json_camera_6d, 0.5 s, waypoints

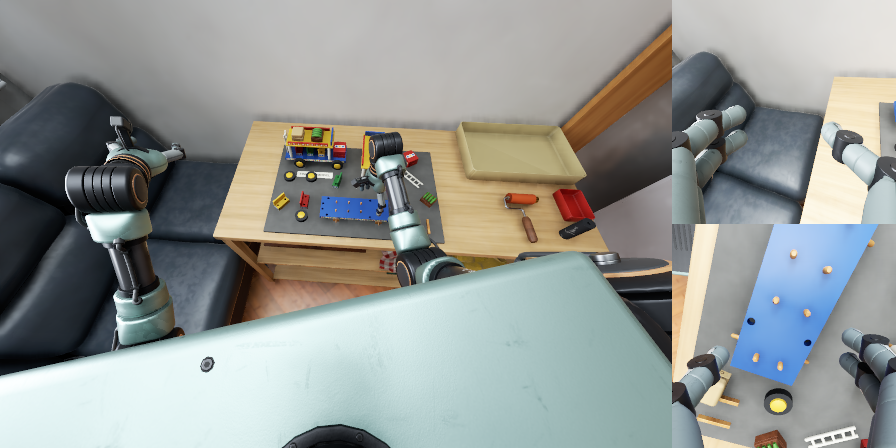R 125 -87 780, 0 46 89, -36 -83 43, 97, tips 0 -57 147, 12 57 148, -12 57 148. L -422 -179 520, -34 -54 77, 93 -10 35, 64, tips 0 41 146, 12 -40 147, -12 -40 147. Base. Camera 1512, 0 -46 -89
{"right": {"position": [0.125, -0.087, 0.780], "rotation": [-0.933, 0.316, -0.169, -0.359, -0.827, 0.432], "gripper": 0.097, "thumb": [0.000, -0.057, 0.147], "index": [0.012, 0.057, 0.148], "middle": [-0.012, 0.057, 0.148]}, "left": {"position": [-0.422, -0.179, 0.520], "rotation": [0.115, -0.837, -0.536, 0.932, -0.096, 0.350], "gripper": 0.064, "thumb": [0.000, 0.041, 0.146], "index": [0.012, -0.040, 0.147], "middle": [-0.012, -0.040, 0.147]}, "base": [0.000, 0.000, 0.000]}

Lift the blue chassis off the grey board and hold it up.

{"right": {"position": [0.082, -0.078, 0.796], "rotation": [-0.998, -0.062, 0.033, 0.070, -0.886, 0.458], "gripper": 0.105, "thumb": [0.000, -0.062, 0.146], "index": [0.012, 0.061, 0.147], "middle": [-0.012, 0.061, 0.147]}, "left": {"position": [-0.421, -0.179, 0.520], "rotation": [0.115, -0.836, -0.536, 0.932, -0.096, 0.349], "gripper": 0.064, "thumb": [0.000, 0.041, 0.146], "index": [0.012, -0.040, 0.146], "middle": [-0.012, -0.040, 0.146]}, "base": [0.000, 0.000, 0.000]}
